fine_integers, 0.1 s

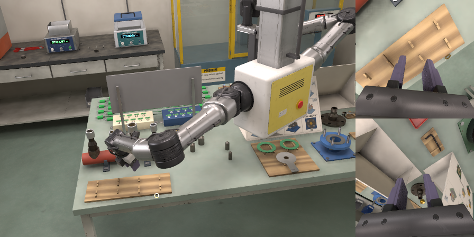R 299 -420 310, 0 0 -100, 52 -85 0, 34. L 276 565 130, 11 -36 -93, -98 -20 -4, 34. Base. Camera -836 1116 1045, 70 -51 -50, -61 -79 -6
29911,-41992,31036,-30211,-8551,-14,3365,27649,56519,12991,22361,-18371,4738,3357,0,0,0

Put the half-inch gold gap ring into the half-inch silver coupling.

29911,-41988,31035,-30200,-8550,-27,3365,24589,55904,11672,23771,-16429,5480,3357,-5,-1,1
